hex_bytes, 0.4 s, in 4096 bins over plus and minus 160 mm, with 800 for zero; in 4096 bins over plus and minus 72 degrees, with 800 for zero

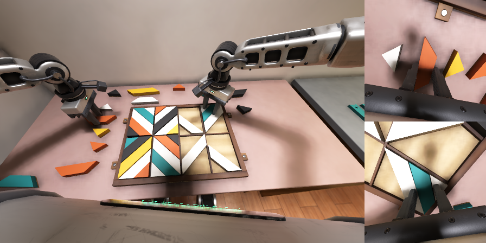R 113 376 328, 0 100 0, -75 0 66, 37. L -336 386 288, 0 100 0, 10 0 -100, 30. Base. Head 4 55. Camera 414, 0 82 57, 100 0 0

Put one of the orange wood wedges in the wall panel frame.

7DC80477380180082B98481F8036B0800800800D22800800800800800
